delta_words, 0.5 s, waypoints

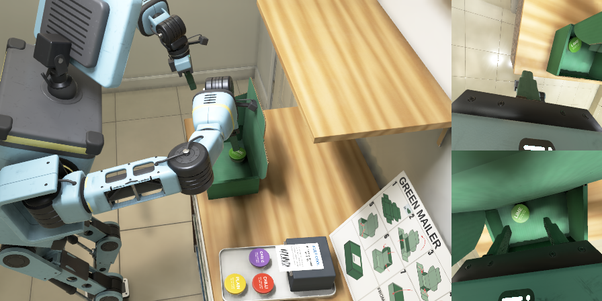R 37 1072 1043, 21 98 3, 17 0 -99, 67. L -98 1032 1248, 29 95 -12, 13 -17 -98, 0. Base. Camera 1188, 1 73 68, 100 -1 0

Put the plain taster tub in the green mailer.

R up 13 near 179 cw 5 open 3 L right 0 tipaway 0
